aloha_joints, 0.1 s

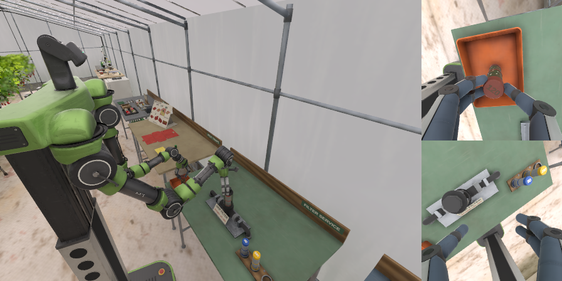R joints -17 28 87 21 -99 130, 601 -53 288, -6 -25 -97, -28 -93 25, 82, tips 0 -50 145, 12 49 147, -12 49 146. L joints 24 -6 102 17 -65 148, 446 360 114, -8 1 -100, 99 -7 -8, 25, tips 0 26 144, 12 -15 146, -12 -17 146. Torso joints 822. Base. Camera 250 -787 1051, 31 82 -49, 93 -37 -3
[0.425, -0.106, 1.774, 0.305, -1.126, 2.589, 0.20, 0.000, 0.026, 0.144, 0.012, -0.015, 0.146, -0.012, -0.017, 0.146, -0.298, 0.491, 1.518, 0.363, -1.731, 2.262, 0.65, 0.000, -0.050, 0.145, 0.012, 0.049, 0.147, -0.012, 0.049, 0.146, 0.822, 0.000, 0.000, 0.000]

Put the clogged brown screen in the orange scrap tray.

[0.424, -0.104, 1.773, 0.304, -1.126, 2.589, 0.08, 0.000, -0.008, 0.129, 0.012, 0.015, 0.128, -0.012, 0.013, 0.131, -0.291, 0.481, 1.543, 0.353, -1.744, 2.294, 0.65, 0.000, -0.050, 0.145, 0.012, 0.049, 0.146, -0.012, 0.050, 0.146, 0.822, 0.000, 0.000, 0.000]
